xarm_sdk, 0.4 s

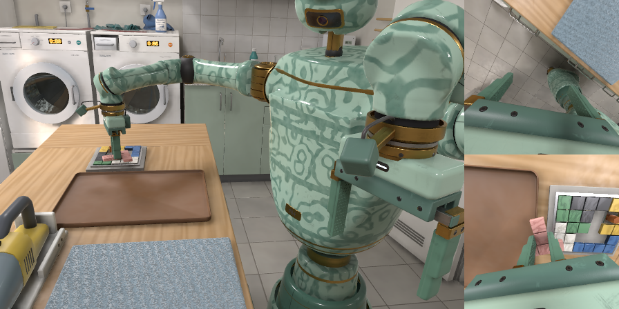R 477 -444 68, 1 1 -100, -10 -99 -1, 25. L 400 406 233, 0 0 -100, 0 -100 0, 110. Base. Camera 715 606 469, -49 -80 -36, -86 51 3
right.set_servo_cartesian([477.3, -443.7, 68.4, -179.4, -0.3, -5.8])
right.set_gripper_position(191)
left.set_servo_cartesian([400.4, 405.6, 232.6, 179.9, 0.1, 0.0])
left.set_gripper_position(850)
base.move(0.0, 0.0, 0.0)

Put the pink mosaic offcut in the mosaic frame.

right.set_servo_cartesian([446.7, -545.9, 59.0, -179.8, 0.1, -19.2])
right.set_gripper_position(0)
left.set_servo_cartesian([400.3, 405.7, 232.7, 180.0, 0.0, 0.0])
